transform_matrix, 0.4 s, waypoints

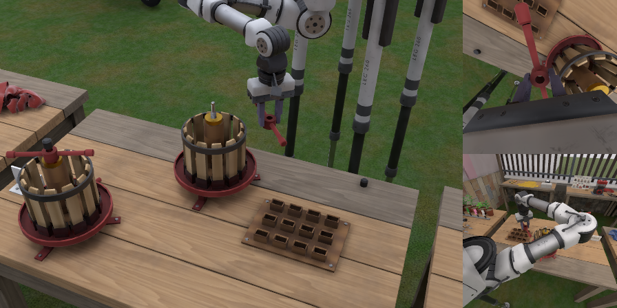R 576 199 257, 0 0 -100, 94 -35 0, 34. Base. Camera 1329 1016 1016, -48 -62 -62, -79 61 -1
matrix: 0.354 0.935 -0.002 0.576 0.935 -0.354 0.003 0.199 0.003 -0.003 -1.000 0.257; gripper: 0.034
base: 0.000 0.000 0.000

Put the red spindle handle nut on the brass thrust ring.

matrix: 0.023 1.000 0.001 0.663 1.000 -0.023 -0.004 0.075 -0.004 0.001 -1.000 0.321; gripper: 0.000
